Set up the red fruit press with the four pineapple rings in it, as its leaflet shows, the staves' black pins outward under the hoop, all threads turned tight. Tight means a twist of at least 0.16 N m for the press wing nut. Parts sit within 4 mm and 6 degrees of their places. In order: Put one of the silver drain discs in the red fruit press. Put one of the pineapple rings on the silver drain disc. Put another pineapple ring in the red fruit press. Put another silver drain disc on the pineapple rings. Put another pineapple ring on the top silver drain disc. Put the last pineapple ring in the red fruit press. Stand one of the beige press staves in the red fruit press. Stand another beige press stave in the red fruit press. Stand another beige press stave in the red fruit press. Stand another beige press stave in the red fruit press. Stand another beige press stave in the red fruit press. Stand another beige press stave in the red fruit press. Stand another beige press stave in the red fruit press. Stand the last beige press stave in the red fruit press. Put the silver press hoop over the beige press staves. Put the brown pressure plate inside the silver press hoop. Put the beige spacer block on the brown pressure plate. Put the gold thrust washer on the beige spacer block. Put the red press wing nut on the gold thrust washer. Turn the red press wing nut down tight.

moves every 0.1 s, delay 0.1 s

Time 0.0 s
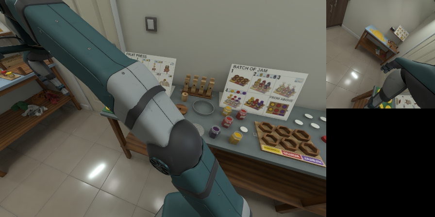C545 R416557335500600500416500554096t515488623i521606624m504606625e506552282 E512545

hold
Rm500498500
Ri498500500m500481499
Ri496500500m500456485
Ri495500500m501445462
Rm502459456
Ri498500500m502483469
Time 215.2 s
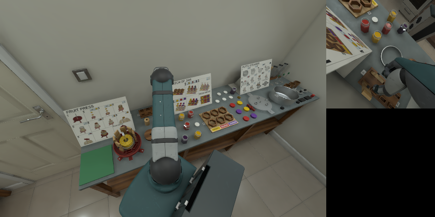C549 R495690446477580555530560426005t515534624i523552576m505555580e499581363 E447549

R499519501
R499523501
R499523501
R500518501
R500513500
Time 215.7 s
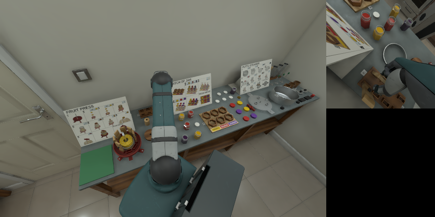C549 R495700447477580555530560426005t515534624i523552576m505555580e498588367 E447549

R500507500
R500502500
hold
hold
Rt500483501
Rt500495500
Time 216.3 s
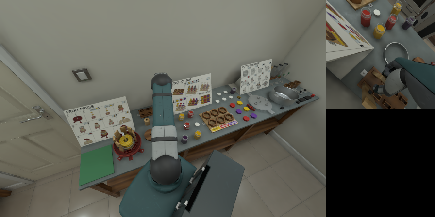C549 R495702447477580555530560426008t515531625i523552576m505555580e498590367 E447549

Rt502517497
Rt503530493
hold
hold
Rt502512494
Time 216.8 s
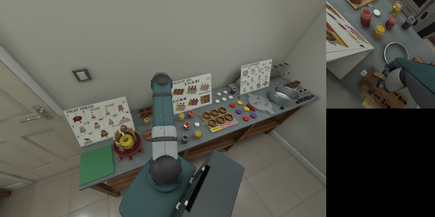C549 R495702447477580555530560426000t517550620i523553577m505555581e498590367 E447549

Rt502512494
Rt502512494
R500501501501499500500t502511493i500499500
Rt502511494
hold
R500500500
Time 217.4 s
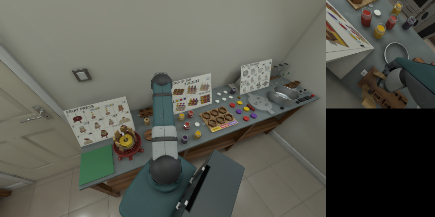C549 R495702447477580555531560426000t518553618i523554576m505556580e499589367 E447549

R500495500
R500489500
R500484500t501505497
R499481499500499500500t502507496
R494476497500493500500
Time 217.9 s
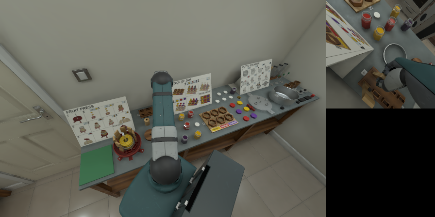C549 R495696447477580555531560426000t518553618i523554576m505556580e499585365 E447549

R488472492499484500500
R476474484499468500500t502508495
R466478477498454500500
R462480472498447501500
R462480470498444501500
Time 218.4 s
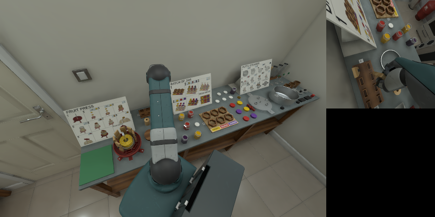C549 R478682434445581522573559467000t519553618i523554576m505556580e494572358 E447549

R464480468498443501500
R466481468498444501500
R469481467498444502500
R471481466497444502500
R473481466497444502500
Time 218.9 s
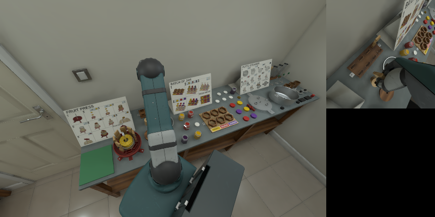C549 R462672416449579466569561538000t519553618i523554576m505555580e488562349 E447549

R475481466497443502500
R478481466497443503500
R479480466497444503500
R481481465497444503500
R483481466497444503500
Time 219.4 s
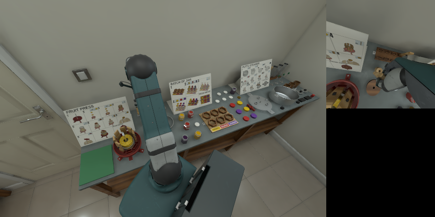C549 R451661393510575435491566574000t519553618i523554576m505555580e482555339 E447549

R485481467497445503500
R487481467496445503500
R488482467496444503500
R489483467496444503500
R491483468495444503500t500507497
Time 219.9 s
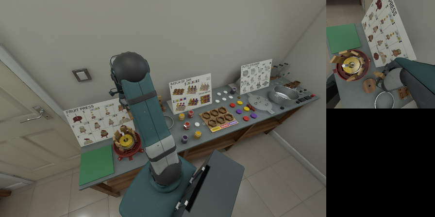C549 R446652378557574465433567532000t519553618i523554576m505555580e478548326 E447549

R493484468495445503500t501510494
R494485469495445503500
R494486469495444503500t501511494
R495487469494444503500t501511493
R497488469494445503500
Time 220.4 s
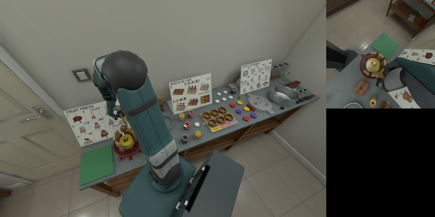C549 R442644361555578530444561444000t518553618i523554576m505556580e480541312 E447549

R498490469494445503500
R499495470494446503500
R500516473494449503500
R501539476494454503500
R501553479494460502500
